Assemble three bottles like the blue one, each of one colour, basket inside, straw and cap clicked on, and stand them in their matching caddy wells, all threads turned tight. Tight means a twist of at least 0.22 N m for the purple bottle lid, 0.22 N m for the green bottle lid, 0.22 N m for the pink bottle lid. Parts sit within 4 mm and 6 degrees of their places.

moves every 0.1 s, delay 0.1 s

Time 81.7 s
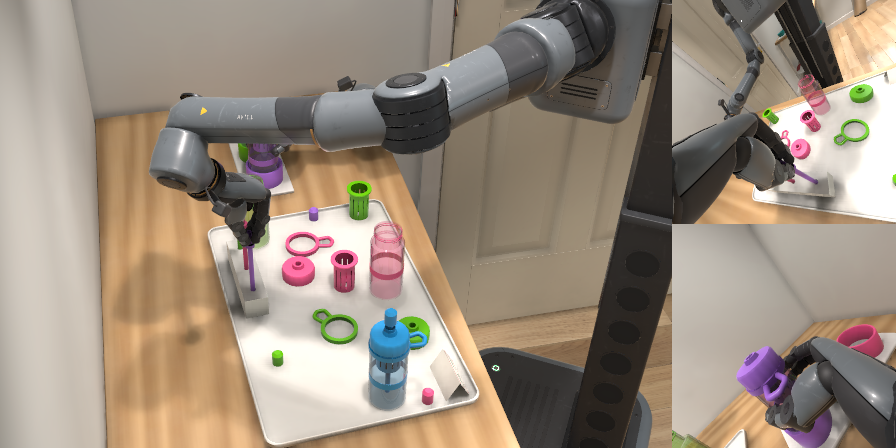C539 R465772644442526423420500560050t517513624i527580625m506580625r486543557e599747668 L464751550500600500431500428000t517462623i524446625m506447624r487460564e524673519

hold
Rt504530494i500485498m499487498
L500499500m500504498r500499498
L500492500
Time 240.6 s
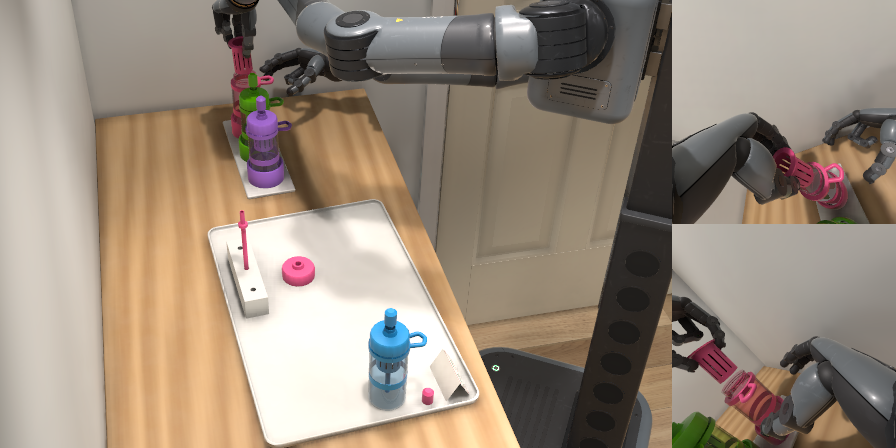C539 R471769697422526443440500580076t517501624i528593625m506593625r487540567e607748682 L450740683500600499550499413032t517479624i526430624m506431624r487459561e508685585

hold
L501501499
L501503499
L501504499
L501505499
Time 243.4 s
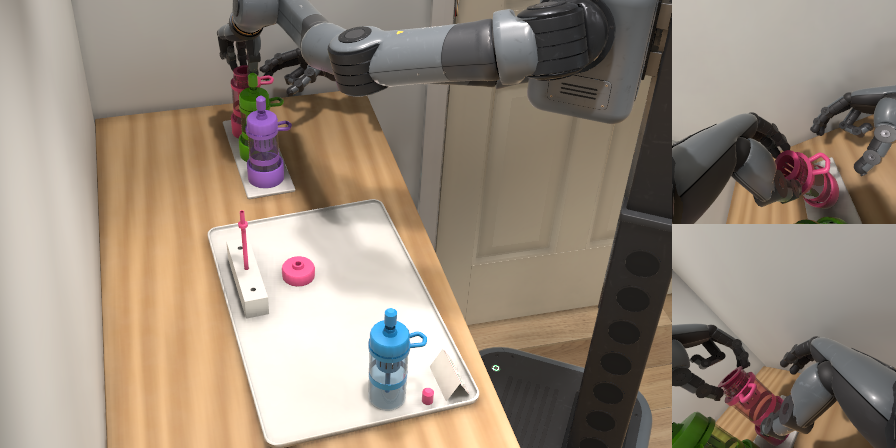C539 R471769697422526443440500580076t517501624i528593625m506593625r487540567e607748682 L452754683500600500550500413044t517484624i526424625m506424625r487459562e509693586

L500501500
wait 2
Lt500498500
Lt500503500i500495500m500495500r500500502
Lt500504500r500500503
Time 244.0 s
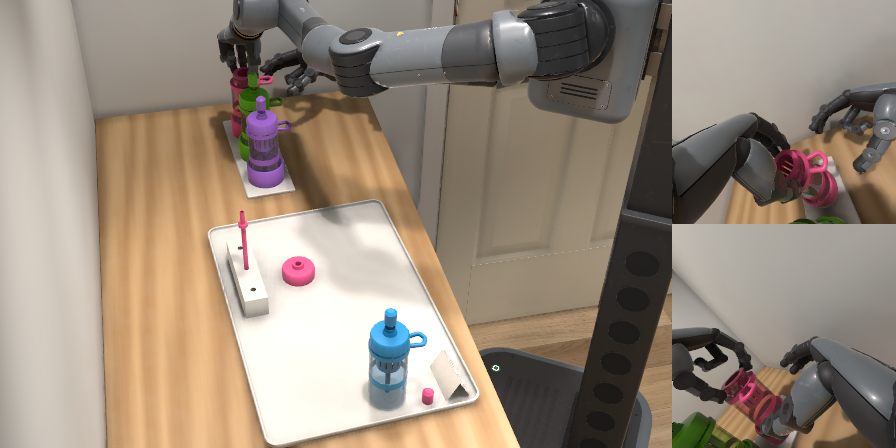C539 R471769697422526442440500580076t517501624i528593625m506593625r487540567e607748682 L452755683500600500550500413043t517484624i526424625m506424625r487459562e510693586

Lt500505500r500500503
Lt500502500r500500503
Li500499500
hold
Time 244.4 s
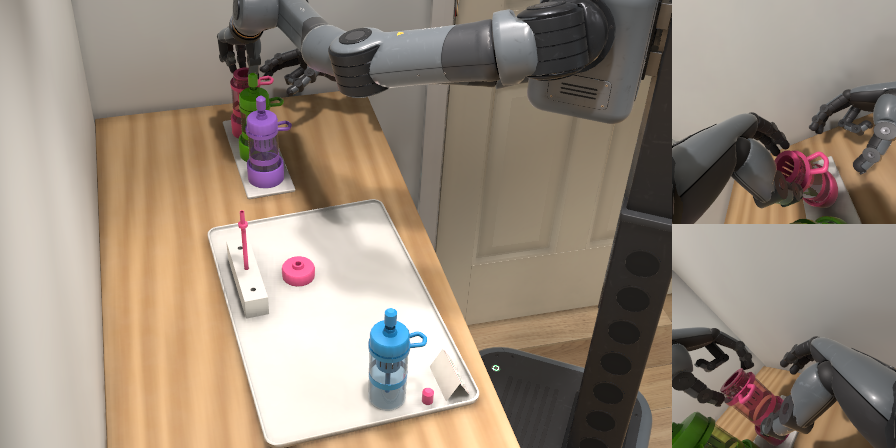C539 R471769697422526442440500580076t517501624i528593625m506593625r487540567e607748682 L452755683500600500550500413052t517488624i527420625m506419625r487460566e510693586

R496500497 L500494500
R489502492 L500483500
R483503487 L501469496500499500500t500505500i501495500m500495500e494485488
R479503484 L503457490500497500500t500506500i501493500m500494500e491478480
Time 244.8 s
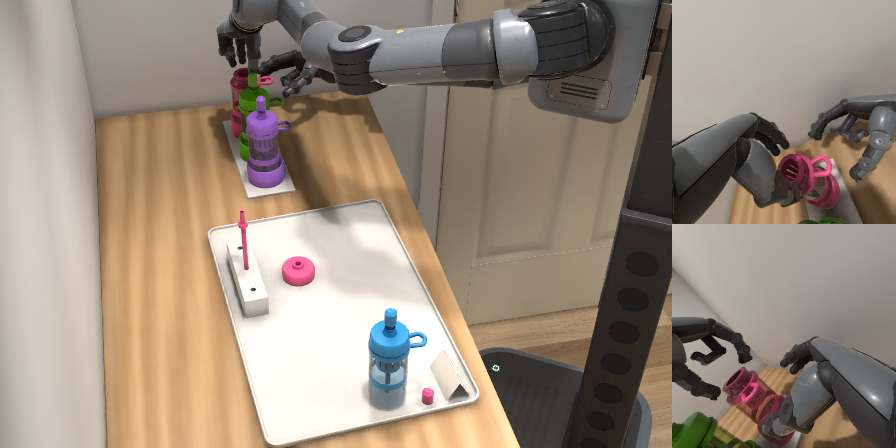C539 R468770695422525442440500580076t517501624i528593625m506593625r487540567e605747681 L452750683500600500550500414053t517488624i527419625m506419625r487459567e509692585

R479502485 L506453479500494500500
R483502487 L510458466500491500500i500497500
R488502490500501500500 L512469454500489500500
R490502491 L514482447500487500500
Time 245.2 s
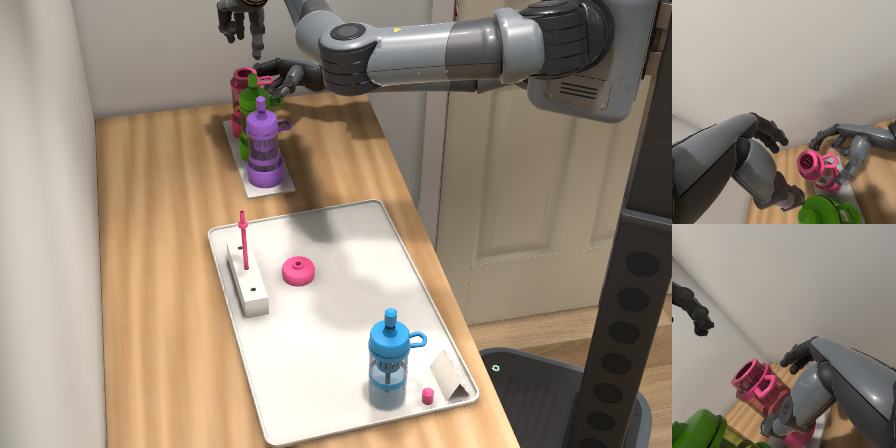C539 R459771690422525442440500580076t517501624i528593625m506593625r487540567e596745676 L455732672499600501559501419064t517493624i527412625m506413625r487459567e506684572

R490502492 L515494444500486499500
R490502493 L516503443499485499500e511496448
R492501495 L516509443499485499500e515496450
L516514444499485499500e519496451
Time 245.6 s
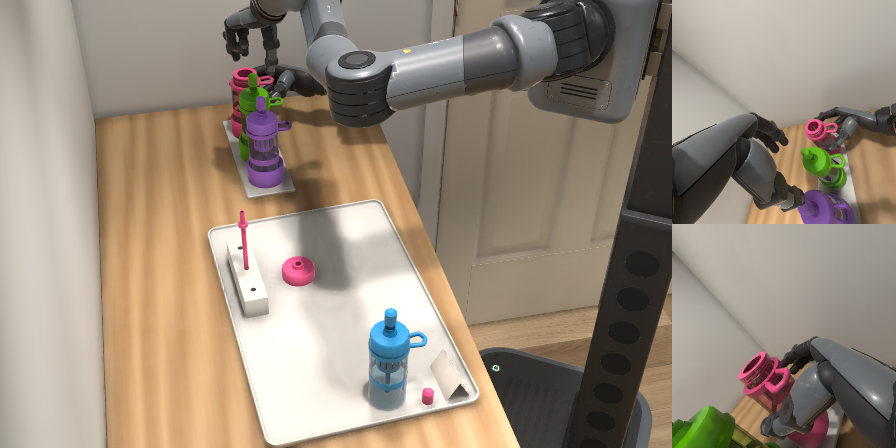C539 R455772686422525443441500581076t517501624i528593625m506593625r487540567e591744673 L461730648499600501575501434064t517494624i527412625m506413625r487459567e508682548

Rt500504500i500496500m500496500 L515517444500485499500
L515520445500486500500
Rt500504500m500496500 L514522446499486500500
Rt500504500i500496500m500495500 L514525447499486499500
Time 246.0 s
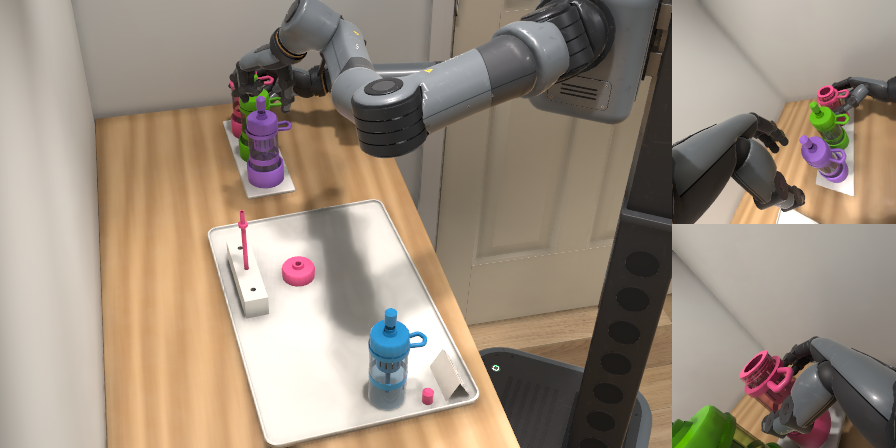C539 R455772686422525443441500581070t517504624i527590625m506590625r487540567e590743672 L468737624498600501587502451064t517494624i527412625m506413625r487459567e518680528

Rt500504500i500496500m500495500 L514526448500487499500
Rt500504500i500496500m500495500 L514528449500487499500
Rt500504500i500496500m500495500 L514530450499487500500
Rt500504500i500496500m500495500 L513531451499487500500
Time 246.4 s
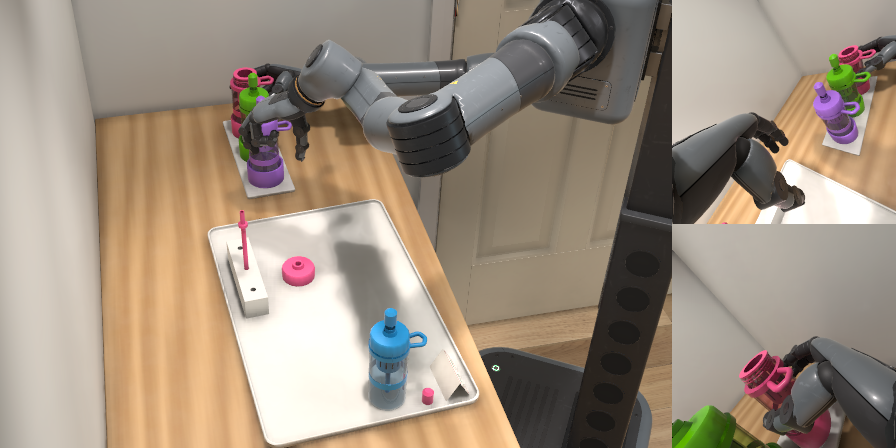C539 R455772686422525443441500581061t517508624i527586625m506585625r487540567e590743672 L474749602499600500595501470064t517494624i527412625m506413625r487459567e530678514

Rt500504500i500496500m500495500 L513533453500488499500e521489484
Rt500504500i500496500m500494500 L512535454500488500500
Rt500499500i500495500m500499500 L511538458499489500500
Ri500495500 L510540463499490500500
